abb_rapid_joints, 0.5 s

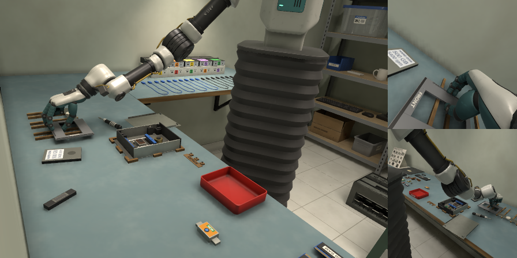R joints 11 37 46 3 -16 43, 443 -661 826, 23 -18 -96, 74 -60 29, 22, tips 15 29 124, 23 65 125, 6 67 126, -10 42 56, -22 42 51. Torso joints 456. Base. Camera 1129 -11 1226, -89 -24 -40, -30 95 9
MoveAbsJ [11.5,36.8,45.5,2.7,-15.6,43.4], vmax, fine, tool0;
g_MoveTo 22.4;
Set_thumb [14.9,28.5,124.2];
Set_index [23.4,64.6,125.5];
Set_middle [6.0,67.2,125.7];
Set_ring [-10.0,42.4,56.1];
Set_little [-21.7,41.5,50.7];
Set_torso [456.4];
Set_base [0.0,0.0,0.0];

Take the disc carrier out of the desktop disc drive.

MoveAbsJ [11.5,36.5,45.1,2.1,-15.3,43.8], vmax, fine, tool0;
g_MoveTo 27.2;
Set_thumb [14.8,25.2,124.3];
Set_index [23.6,67.7,125.6];
Set_middle [6.1,70.4,125.9];
Set_ring [-10.5,41.9,56.7];
Set_little [-21.3,41.5,50.7];
Set_base [0.1,0.0,0.0];
